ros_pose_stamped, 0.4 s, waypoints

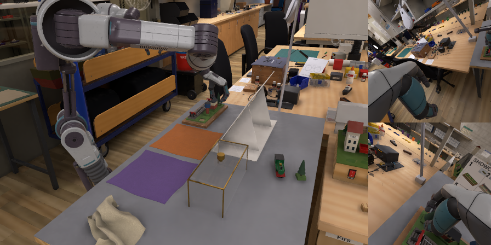R 726 -57 917, 5 4 -100, 70 -71 0, 23, tips 21 36 154, 34 80 155, 9 80 154. L 522 403 1128, 0 0 -100, -100 0 0, 35, tips 21 -20 153, 21 -96 155, 9 -54 93. Base. Camera -97 -1350 1506, 38 82 -44, 90 -44 -3
right_pose: {position: {x: 0.7257, y: -0.0572, z: 0.9172}, orientation: {x: -0.924, y: -0.381, z: -0.029, w: 0.010}}
right_gripper: {position: 0.0233}
right_thumb: {thumb_x: 0.0208, thumb_y: 0.0361, thumb_z: 0.1536}
right_index: {index_x: 0.0343, index_y: 0.0798, index_z: 0.1550}
right_middle: {middle_x: 0.0090, middle_y: 0.0798, middle_z: 0.1544}
left_pose: {position: {x: 0.5222, y: 0.4031, z: 1.1277}, orientation: {x: -0.708, y: 0.707, z: 0.002, w: 0.001}}
left_gripper: {position: 0.0351}
left_thumb: {thumb_x: 0.0213, thumb_y: -0.0198, thumb_z: 0.1528}
left_index: {index_x: 0.0215, index_y: -0.0962, index_z: 0.1546}
left_middle: {middle_x: 0.0088, middle_y: -0.0544, middle_z: 0.0927}
base: {forward: 0.0000, left: 0.0000, turn_left: 0.000}

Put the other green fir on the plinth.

right_pose: {position: {x: 0.7257, y: -0.0574, z: 0.9851}, orientation: {x: -0.924, y: -0.381, z: -0.029, w: 0.010}}
right_gripper: {position: 0.0278}
right_thumb: {thumb_x: 0.0209, thumb_y: 0.0339, thumb_z: 0.1536}
right_index: {index_x: 0.0333, index_y: 0.0821, index_z: 0.1549}
right_middle: {middle_x: 0.0090, middle_y: 0.0823, middle_z: 0.1544}
left_pose: {position: {x: 0.5220, y: 0.4031, z: 1.1278}, orientation: {x: -0.708, y: 0.707, z: 0.002, w: 0.001}}
left_thumb: {thumb_x: 0.0212, thumb_y: -0.0198, thumb_z: 0.1528}
left_index: {index_x: 0.0218, index_y: -0.0962, index_z: 0.1546}
left_middle: {middle_x: 0.0088, middle_y: -0.0546, middle_z: 0.0919}
base: {forward: -0.0001, left: 0.0000, turn_left: 0.000}
